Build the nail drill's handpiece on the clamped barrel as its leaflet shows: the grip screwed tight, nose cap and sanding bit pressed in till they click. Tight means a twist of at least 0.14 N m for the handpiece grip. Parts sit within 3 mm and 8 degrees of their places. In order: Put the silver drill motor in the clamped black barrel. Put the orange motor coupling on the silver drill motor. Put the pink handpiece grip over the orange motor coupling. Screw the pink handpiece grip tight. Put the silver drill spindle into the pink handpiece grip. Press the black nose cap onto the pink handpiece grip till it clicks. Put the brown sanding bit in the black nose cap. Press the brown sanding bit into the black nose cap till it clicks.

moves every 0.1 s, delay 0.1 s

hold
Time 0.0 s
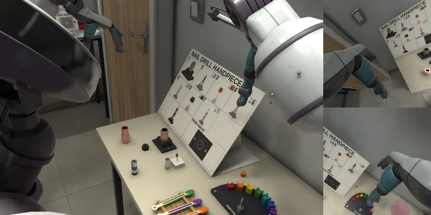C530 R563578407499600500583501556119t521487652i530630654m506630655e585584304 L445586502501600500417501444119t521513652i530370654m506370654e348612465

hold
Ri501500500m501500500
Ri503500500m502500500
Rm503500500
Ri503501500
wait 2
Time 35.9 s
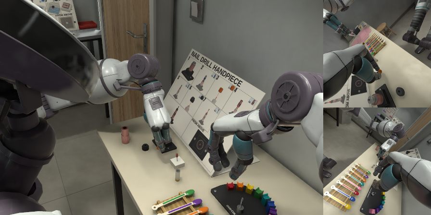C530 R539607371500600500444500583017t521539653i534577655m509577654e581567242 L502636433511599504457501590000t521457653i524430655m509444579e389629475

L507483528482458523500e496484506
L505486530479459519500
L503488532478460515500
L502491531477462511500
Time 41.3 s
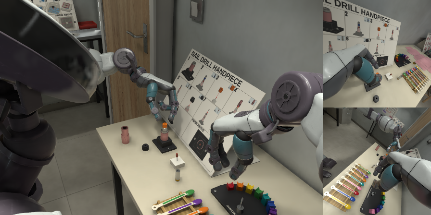C530 R539607371500600500444500583017t521539653i534577655m509577654e581567242 L505625457514565425403492476011t521464653i523420655m509446592e361609473

L500500500
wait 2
Lt500505501i500493502m499500505
Lt499520503i500478503m498497524
Lt500535502i506461502m497473551
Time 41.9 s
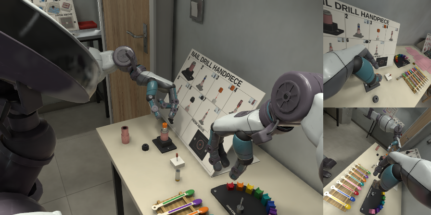C530 R539607371500600500444500583017t521539653i534577655m509577654e581567242 L505624457514565425403492476012t521465653i523419655m509446593e361608473

Lt501539499i509464499m498434555
Lt501532496i509473496m501436536
Li506486497m503455511
Lm503477500
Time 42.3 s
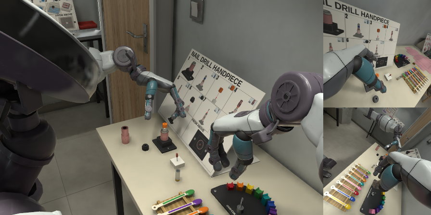C530 R539607371500600500444500583017t521539653i534577655m509577654e581567242 L505624457514564425403492476100t522505654i531377656m506392654e361609473

hold
Lm500493500
hold
Lt500495501i500501500m500501500
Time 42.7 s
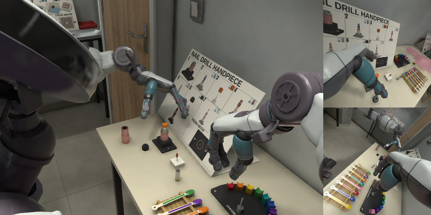C530 R539607371500600500444500583017t521539653i534577655m509577654e581567242 L505624457514564425403492476119t522513652i534371654m509370655e361608473

L498500500t499492502i500505501m500504500
L494499500501500500500t499489501i500507500m500508500
L490498500504500501500t500489500i500507499m500510500
L487498499508501502500t500490500m500511500
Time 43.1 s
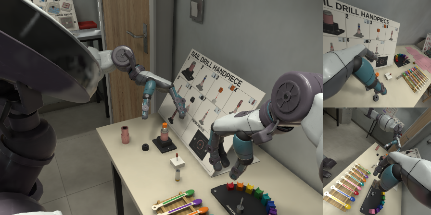C530 R539607371500600500444500583017t521539653i534577655m509577654e581567242 L503624457513566426403492476106t521504654i533380656m509375655e359607473

L484498499511501502500t500491500i500506499m500511500
L481497499513500502500t500490500i500508500m500511500
L477496499515500502500t500489500i500510500m500511500
L474496498516501502500t500490500i500511500m500511500
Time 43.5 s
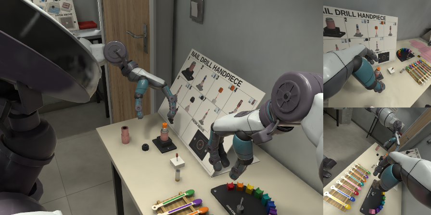C530 R539607371500600500444500583017t521539653i534577655m509577654e581567242 L495623457511578438403494475083t521492654i533389655m509389655e352592471

L473496498516501503500t500491500i500511500m500511500
L474496498517501503500t500491500i500511500m500511500
L474498498517501503500t500492500i500511500m500511500
L473499498517501502500t500492500i500511500m500511500
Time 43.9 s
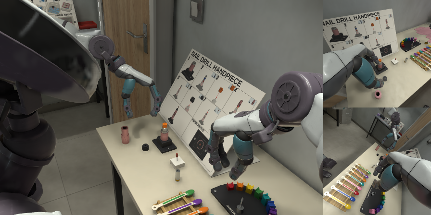C530 R539607371500600500444500583017t521539653i534577655m509577654e581567242 L484623457507591460403496475058t521480654i533402655m509403655e343559463

L473500498517501502500t500491500i500511500m500511500
L474502498516501503500t500492500i500505500m500505500
L478507498515500503500t500497500i500504500m500504500
L483511499514500503500t500501500i500501500m500501500
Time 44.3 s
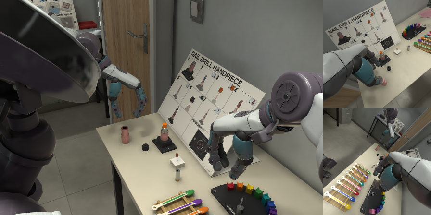C530 R539607371500600500444500583017t521539653i534577655m509577654e581567242 L472624457503599484403499475037t521471654i533413655m509414655e338537450

L490514498511501502500t500494498i500505499m500505498
L496515498508501502500t500498500i500501500m500501500
L499513499505500501500t500494499i500503499m500502499
L501509500t500501501i500498501m500498501
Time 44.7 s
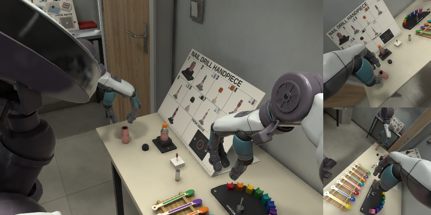C530 R539607371500600500444500583017t521539653i534577655m509577654e581567242 L469630457500600499403499476031t521468653i533416654m509417654e341524444

R500500500 L500505500t500501500i500499500
hold
hold
hold
L502512499
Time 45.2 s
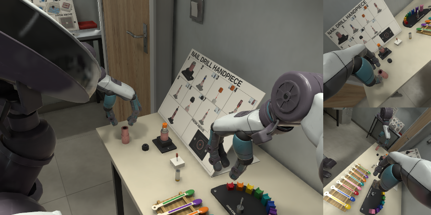C530 R539607371500600500444500583017t521539653i534577655m509577654e581567242 L469631457500600500403500475033t521469653i533415654m509415655e342524445

L503522498
L502523499
L500517500
L499508500
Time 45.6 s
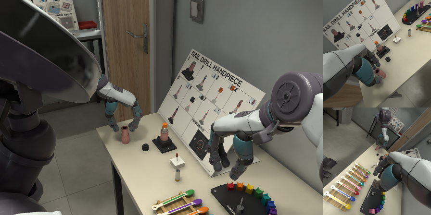C530 R539608371500600500444500583017t521539653i534577655m509577654e581567242 L470639456500600499403500475033t521469653i533415654m509415655e343530450

hold
L500500500
Lt500499500i500501500m500502500
Lt500495500i500504500m500505500
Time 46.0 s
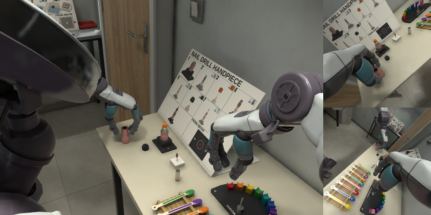C530 R539607371500600500444500583017t521539653i534577655m509577654e581567242 L469641456500600500403500475033t521469653i533415654m509415655e343532451

hold
Lt500496500i500504500m500505500
Lt500497500i500504500m500505500
Lt500497500i500504500m500505500
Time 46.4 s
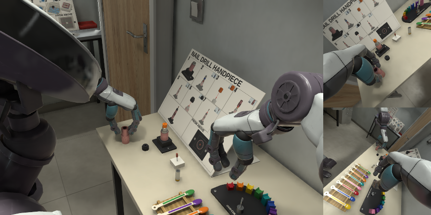C530 R539607371500600500444500583017t521539653i534577655m509577654e581567242 L469641457500600500403500475024t521464653i533419654m509420655e343532451

Lt500496500i500504500m500505500
Lt500496500i500504500m500501500
Lt500501500i500505500
Lt500497499i500501500m500503499
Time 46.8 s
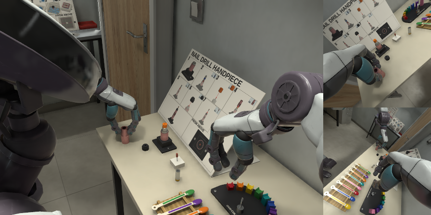C530 R539607371500600500444500583017t521539653i534577655m509577654e581567242 L469641457500600500403500475018t522462653i533423655m509424655e343532451

Lt500492498i500502499m500506498
Lm500505498
Lt501490497i499503498
L500498500i499504499m500505498
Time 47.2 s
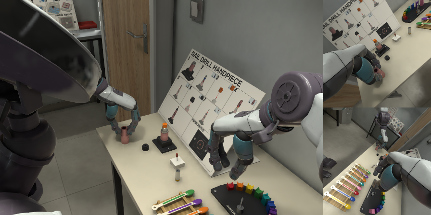C530 R539607371500600500444500583017t521539653i534577655m509577654e581567242 L469641457500600500403500475017t522461653i534424655m509425655e343532451

L500489500t501490498i499505499m500506498
L502478500500499500500
L508465499500497500500t500490498
L516457498500496500500
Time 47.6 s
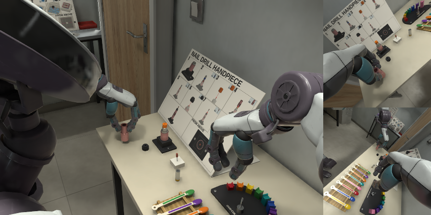C530 R539607371500600500444500583017t521539653i534577655m509577654e581567242 L470636457500600500403500475016t522461653i534424655m509425655e343528448

L531459496500495500500e517487504
L543468495500495500500t501488496i499505498m499507497e532494518
L547477496500495500500t501487496i499506498e538499524
L545482497500495500500t501486496m499508497
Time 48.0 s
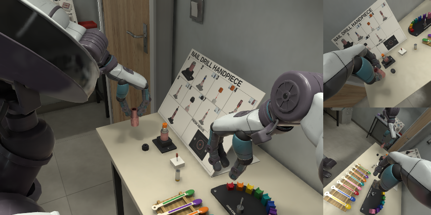C530 R539607371500600500444500583017t521539653i534577655m509577654e581567242 L482619455500600500405500468016t522461653i534425655m509425655e351522450

L543486496500495499500e544487515
L540491494500496499500e546485510
L530500496500497499500e536489507
L514508499500498499500
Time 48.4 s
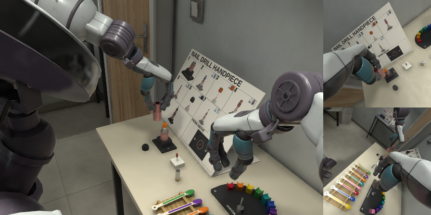C530 R539607371500600500444500583017t521539653i534577655m509577654e581567242 L501613453499600499408499461015t522460653i534424654m509425655e370516456

L502509500
L498505500t501489497i499505498m500506497
Lt500491498i499504499m500505498
L500500500
